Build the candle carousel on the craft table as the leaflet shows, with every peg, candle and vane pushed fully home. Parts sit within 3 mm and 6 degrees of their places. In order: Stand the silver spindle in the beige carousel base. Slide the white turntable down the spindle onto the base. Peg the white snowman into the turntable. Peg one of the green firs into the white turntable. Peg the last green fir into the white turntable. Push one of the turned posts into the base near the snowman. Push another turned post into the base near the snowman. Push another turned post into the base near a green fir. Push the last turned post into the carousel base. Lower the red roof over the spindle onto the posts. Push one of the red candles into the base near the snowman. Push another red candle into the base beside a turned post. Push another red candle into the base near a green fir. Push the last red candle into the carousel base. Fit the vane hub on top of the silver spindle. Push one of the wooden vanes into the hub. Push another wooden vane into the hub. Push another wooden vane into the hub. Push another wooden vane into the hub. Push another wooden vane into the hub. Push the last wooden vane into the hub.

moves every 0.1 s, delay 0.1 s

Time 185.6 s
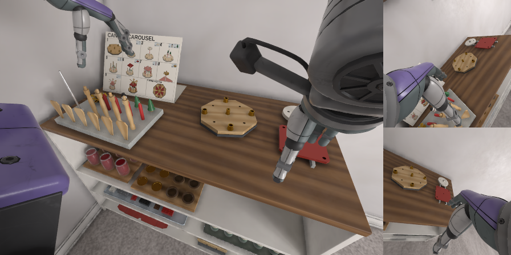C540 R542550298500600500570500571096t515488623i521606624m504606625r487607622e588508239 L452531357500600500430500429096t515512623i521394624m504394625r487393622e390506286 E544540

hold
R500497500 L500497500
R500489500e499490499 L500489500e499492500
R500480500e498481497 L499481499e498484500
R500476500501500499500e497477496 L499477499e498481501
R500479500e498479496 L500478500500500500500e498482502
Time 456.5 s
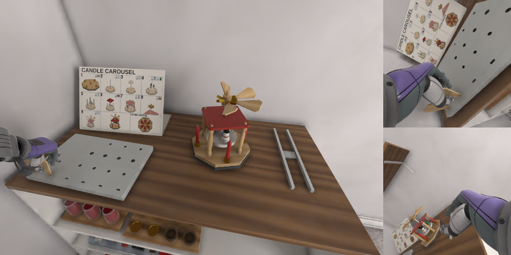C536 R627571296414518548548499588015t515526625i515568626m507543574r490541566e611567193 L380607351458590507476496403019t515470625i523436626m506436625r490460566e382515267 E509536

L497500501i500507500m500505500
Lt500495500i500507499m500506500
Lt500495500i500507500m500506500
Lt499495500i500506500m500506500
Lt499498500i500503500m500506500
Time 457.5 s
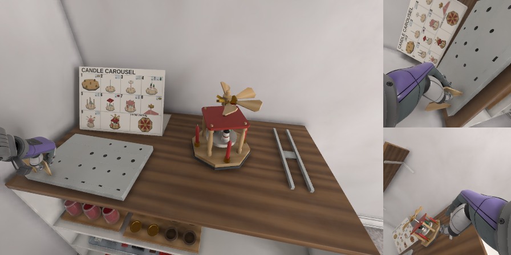C536 R627571296414518548548499588015t515526625i515568626m507543574r490541566e611567193 L378607351458590507476496403000t515462625i524447626m506446625r490460563e383515267 E509536

L500492500
L500484501i498507498r500500497
L502478502502499499500
L503473502505499498500
L508466504511497496500t502491497m499505498r500499499e491498477
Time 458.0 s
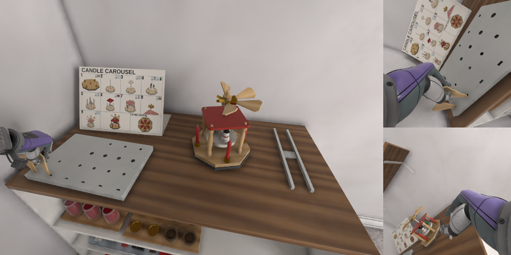C536 R627571296414518548548499588015t515526625i515568626m507543574r490541566e611567193 L379600351459591509477499403000t515462625i525448626m507446626r490460559e383511265 E509536

L514457508517496493500e487506469
L522452510523495491500e487510468
L527451511527495490500t502490497r500499499e489513472
L532453511530496489500e491519479
L537455511532497489500
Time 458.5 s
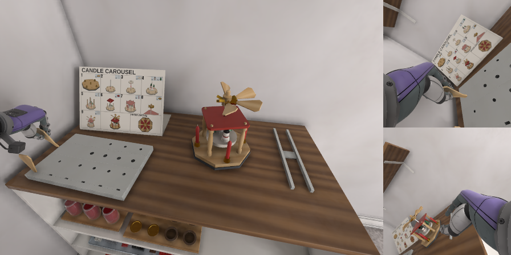C536 R627571296414518548548499588015t515526625i515568626m507543574r490541566e611567193 L390576357470586541487539409000t515462625i524448626m507446626r490458558e377514251 E509536

L541459511531499489500
L544462511530501490500
L548467511529503491500
L552472511527505492500
L555477510524507493500
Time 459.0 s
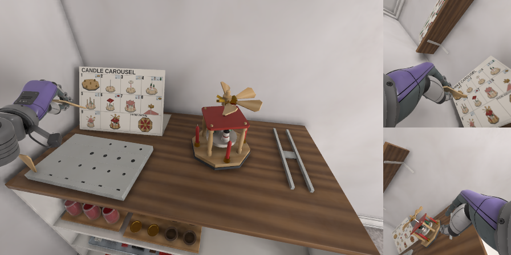C536 R627571296414518548548499588015t515526625i515568626m507543574r490541566e611567193 L414554364486557581498582442000t515462625i524448626m507446626r490458557e375529251 E509536

L555482510520508493500
L557488509516510494500
L558493508512511495500
L558498508508513495500e525538525
L560503508505515495500e527532525
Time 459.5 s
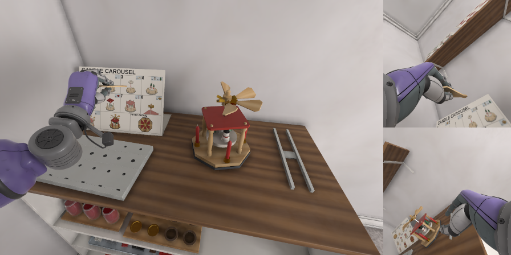C536 R627571296414518548548499588015t515526625i515568626m507543574r490541566e611567193 L445545369507531595502595469000t515462625i524448626m507446626r490458557e384555264 E509536

L558507507501516495500e526525522
L558511506497517494500e526521521
L556513506493516494500e526517521
L557516506491516494500e527514521
L556519506490515495500e528511521
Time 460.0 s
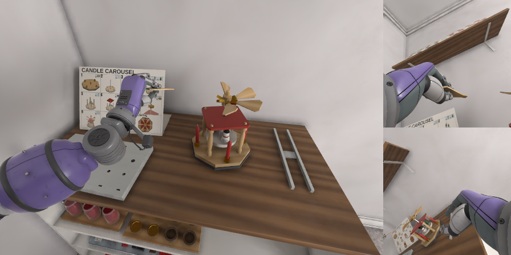C536 R627571296414518548548499588015t515526625i515568626m507543574r490541566e611567193 L478550371537532587502594465000t515462625i524448626m507446626r490458557e398568277 E509536

L554521507489514495500e528509520
L546520507490511496500e526506518
L537517507492508497500
L524511507494505498500
L515507506
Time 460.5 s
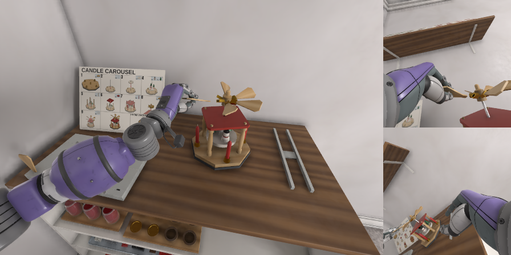C536 R627571296414518548548499588015t515526625i515568626m507543574r490541566e611567193 L504560374556542572500586450000t515462625i524448626m507446626r490458557e413573287 E509536

L509504504499501499500
L506503503t503490497
L503501502
hold
hold
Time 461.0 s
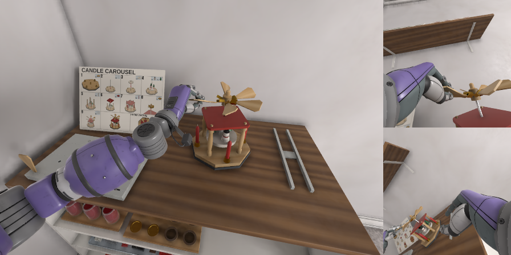C536 R627571296414518548548499588015t515526625i515568626m507543574r490541566e611567193 L508561376557542570501586448000t516462625i524448626m507447626r490458557e418574289 E509536

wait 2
L499500500498499497500
L498499500497499494500
L498499500497499493500
L500500501498499494500
L501500501499499497500
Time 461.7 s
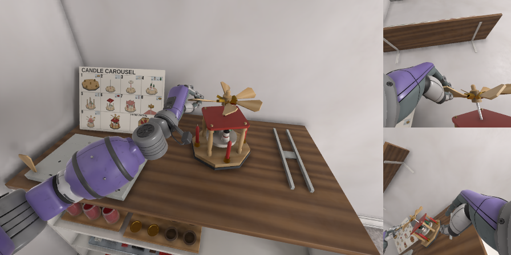C536 R627571296414518548548499588015t515526625i515568626m507543574r490541566e611567193 L507561376560540569509583445000t516462625i524448626m507447626r490458557e419577288 E509536

hold
hold
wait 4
L502500500500500499500
L504501501
L504502502
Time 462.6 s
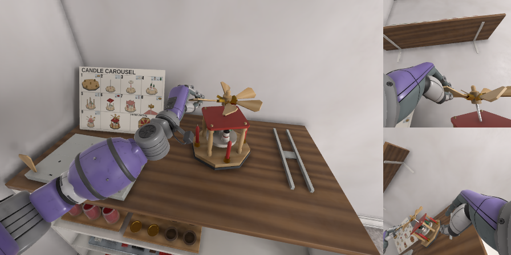C536 R627571296414518548548499588015t515526625i515568626m507543574r490541566e611567193 L508561376560539570510583445000t516462625i524448626m507447626r490458557e420577288 E509536

L504501502
L503500502
L503501501
L503501501
L504501502e502497504
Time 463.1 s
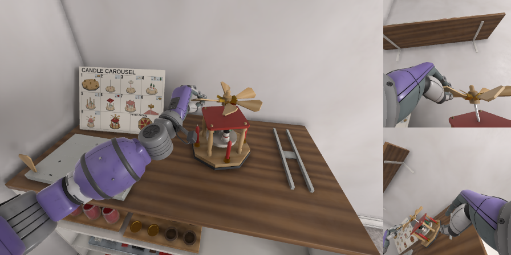C536 R627571296414518548548499588015t515526625i515568626m507543574r490541566e611567193 L510562377560539570510583445000t516462625i524448626m507447626r490458557e422578288 E509536

L505501502e503497504
L505502503e505500503
L505502502e506501502
L505501502e506501502
L504500502
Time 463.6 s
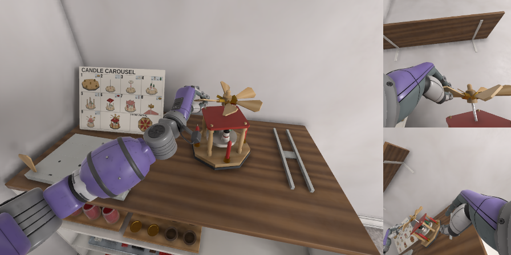C536 R627571296414518548548499588015t515526625i515568626m507543574r490541566e611567193 L512562378560539570510583445000t516462625i524448626m507447626r490458557e424578290 E509536

L504501502
hold
hold
L500500500
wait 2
L504500495500493500500
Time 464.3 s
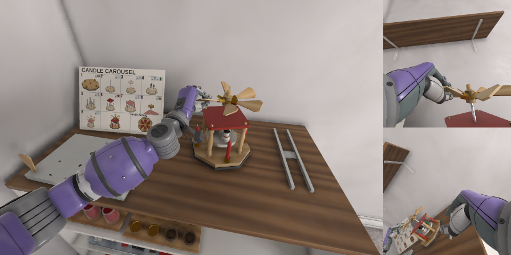C536 R627571296414518548548499588015t515526625i515568626m507543574r490541566e611567193 L514563379560539570510583445000t516462625i524448626m507447626r490458557e426578290 E509536

L508500490500485500500
L515501484500476500500
L521501480500468500500e560520497
L526500479500463500500e578513497
L529500481499461500500e589501497
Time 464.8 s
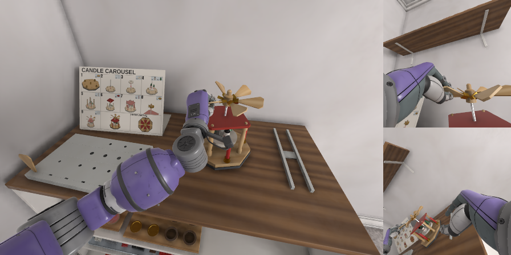C536 R627571296414518548548499588015t515526625i515568626m507543574r490541566e612567193 L518563373535539585528583451000t516462625i524448626m507447626r490458557e442585289 E509536

L531501485499463500500e587482502
L529500490500466501500e578464507
L522498494500474501500e562461505
L515498496500483500500e543468500
L508498498500491500500e525480499
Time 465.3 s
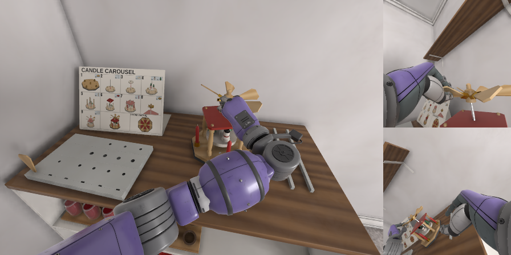C536 R627571296414518548548499588015t515526625i515568626m507543574r490541566e611567193 L530563367479539590551583476000t516462625i524448626m507447626r490458557e483574289 E509536

hold
hold
L500500500499500500500
hold
L500500500t502492498i498505498m500503499
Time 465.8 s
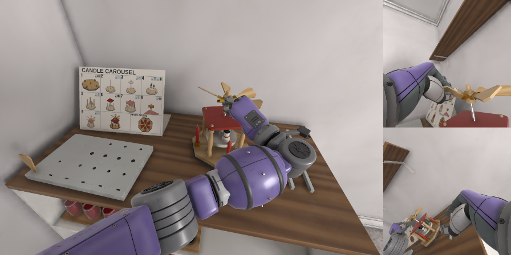C536 R627571296414518548548499588015t515526625i515568626m507543574r490541566e611567193 L532563366472539587553583480000t516462625i524448626m507447626r490458557e489570289 E509536

L500500500500500499500t501497499i499502499m500501499
Lt500501500i500499500m500499500
L500500500t500501500i500499500m500499500e499497503
Lt500502500i500498500m500498500
Lt500502500i500498500m500497500
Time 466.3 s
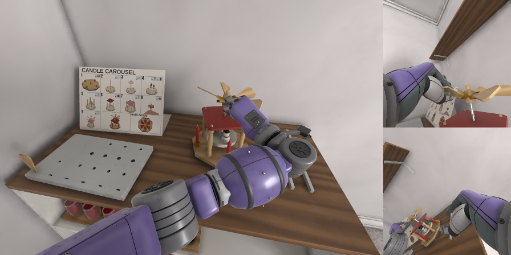C536 R627571296414518548548499588015t515526625i515568626m507543574r490541566e611567193 L532563366472540587553582480003t515464625i524447626m507446626r490458557e489569289 E509536

Lt500504500i500494500m500495500r500500501
Lt500509500i500488500m500491500r500501504
Lt500510500i500486500m500489500r500501505
Lt500506499i500490499r500501505
Li500496499r500501504
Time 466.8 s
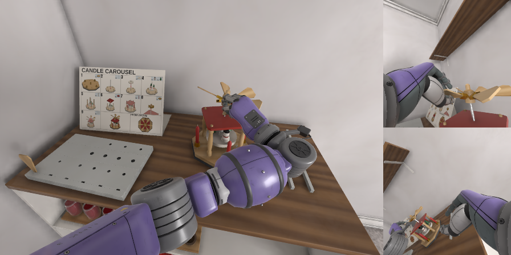C536 R627571296414518548548499588015t515526625i515568626m507543574r490541566e611567193 L532563366472540587553582480022t515472625i524436626m507436626r490459561e489569290 E509536

Lr500501503
L502499500r500500502
L509495500e509490501
L515488500e513482503
L514481499498502500500e508481506
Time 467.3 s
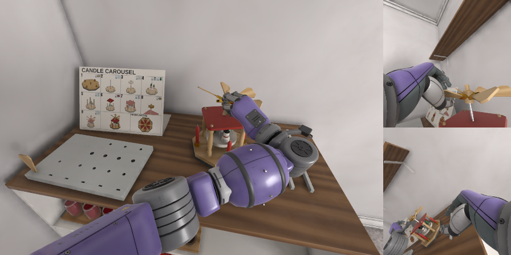C536 R627571296414518548548499588015t515526625i515568626m507543574r490541566e612567193 L533562366472540587553582480028t515475624i524432625m507432626r490460566e491567290 E509536

L506476498495504500500e494484513
L487474497492506501500e469491523
L470476495489508502500
L458477494487510503500
L448481493484512504500
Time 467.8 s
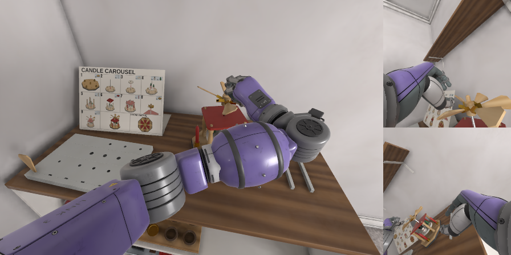C536 R627571296414518548548499588015t515526625i515568626m507543574r490541566e611567193 L531550365479549585550580466028t515475624i524432625m507432626r490460566e481561298 E509536

L440485493482514504500t500497500i500504500m500505499e431504512
L436490493481515505500t500496500e428501506
L434495493480516507500e428500499
L434501493479517508500t500497500i499501500e429500492
L436505494480517509500t499501500e432498486
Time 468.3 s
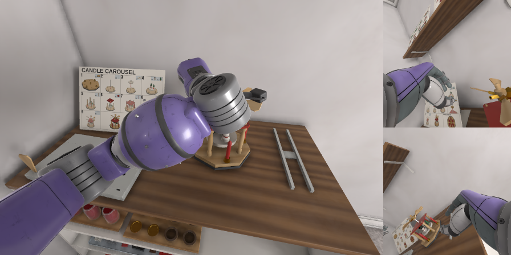C536 R627571296414518548548499588015t515526625i515568626m507543574r490541566e611567193 L500544361494573568528566431021t516471624i524435625m507436625r490460566e445563304 E509536

L438510494481516509500t500499500e436496480
L437514494481515510500t500495499i500503500m499503500r500500498e437493474
L439518493483513510500t500499500i500499500m499500500r500500501
L441521494484511511500i501500500r500500501
L442525495485510511500
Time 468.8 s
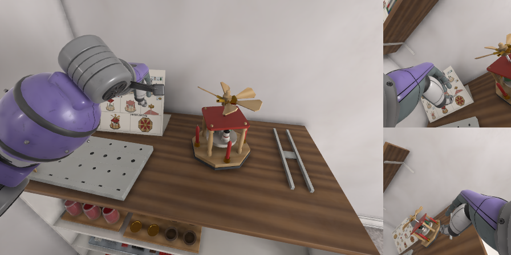C536 R627571296414518548548499588015t515526625i515568626m507543574r490541566e612567193 L467551357494591541495541409016t515468624i523437625m506438625r490460565e410561292 E509536

L444527495487508511500
L443529495488507511500
L445531495489505511500
L447533495491502511500
L446535496493501511500
